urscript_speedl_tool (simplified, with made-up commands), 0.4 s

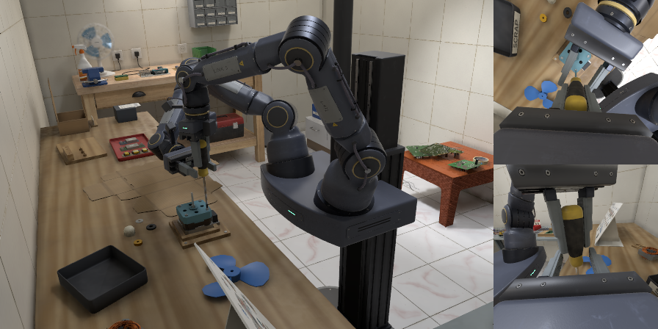R -141 440 1042, 64 6 -77, -77 1 -64, 51. L -142 410 1043, 0 100 0, 47 0 88, 29. Base. Camera 640, -2 38 92, 100 5 0

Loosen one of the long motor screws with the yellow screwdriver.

right: speedl(in_tool([0.000, 0.000, -0.068, 0.00, 0.00, 0.00]), a=5)
right: rq_move(138)
left: speedl(in_tool([0.000, 0.000, 0.000, 0.00, 0.00, 0.00]), a=5)
left: rq_move(255)
set_base([0.000, 0.000, 0.000])
